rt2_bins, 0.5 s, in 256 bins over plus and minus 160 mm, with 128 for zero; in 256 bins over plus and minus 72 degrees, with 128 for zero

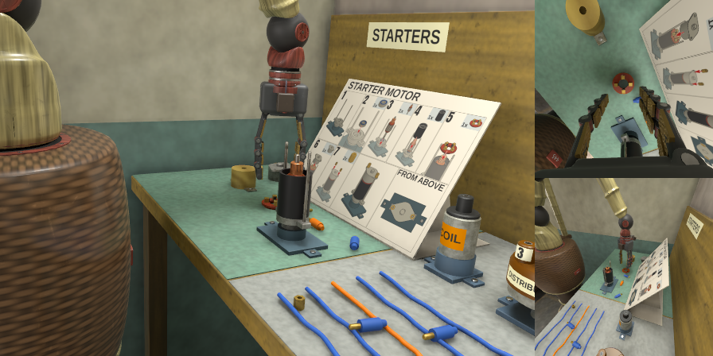R 537 136 84, -1 -1 -100, 92 -38 0, 64. Camera 61 -741 347, 44 86 -27, 90 -44 6

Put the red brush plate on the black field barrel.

0 130 133 96 129 128 126 132
